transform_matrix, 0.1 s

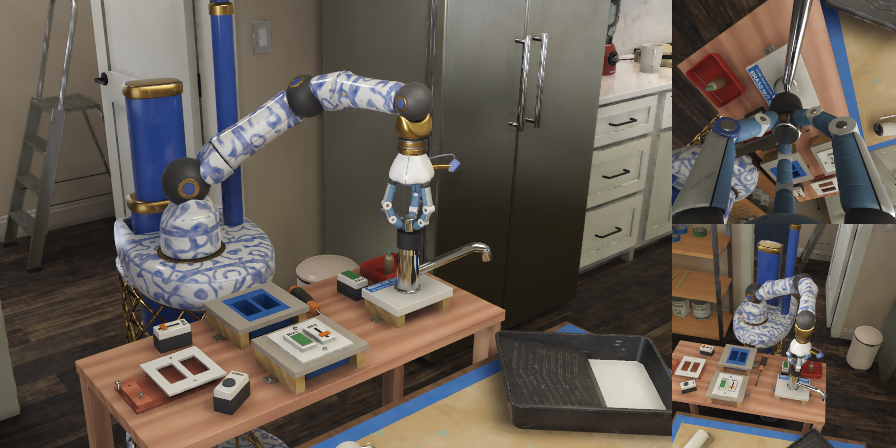R 459 350 202, -1 0 -100, 68 -74 -1, 22, tips 0 -16 145, 17 9 145, -18 12 145. Base. Camera 1725 -484 787, -83 43 -36, 46 89 -1
matrix: 0.736 0.677 -0.008 0.459 0.677 -0.736 0.004 0.350 -0.004 -0.008 -1.000 0.202; gripper: 0.022; thumb: 0.000 -0.016 0.145; index: 0.017 0.009 0.145; middle: -0.018 0.012 0.145
base: 0.000 0.000 0.000

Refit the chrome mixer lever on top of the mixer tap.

matrix: 0.736 0.677 -0.014 0.459 0.677 -0.736 0.001 0.350 -0.009 -0.010 -1.000 0.193; thumb: 0.000 0.014 0.125; index: -0.019 -0.010 0.116; middle: 0.020 -0.011 0.115
